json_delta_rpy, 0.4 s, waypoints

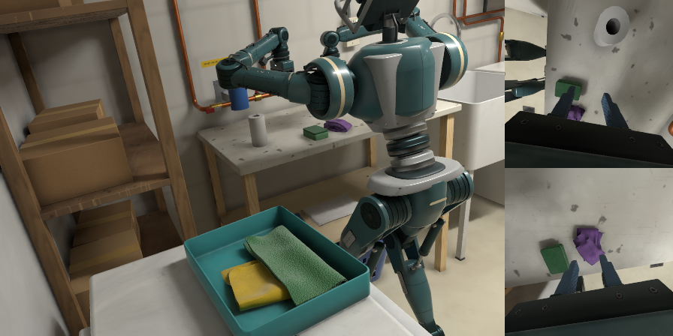R 414 -47 1027, -2 1 -100, 3 -100 -1, 39. L 437 159 1071, 1 0 -100, 100 0 1, 49. Base. Camera -930 816 1390, 87 -31 -38, -38 -91 -14

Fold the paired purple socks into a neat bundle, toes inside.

{"right": {"position": {"x": 8.5, "y": 16.8, "z": -39.5}, "rotation": {"roll": -0.7, "pitch": 8.6, "yaw": 14.4}, "grip": 0.59}, "left": {"position": {"x": 0.0, "y": 0.1, "z": -0.1}}}
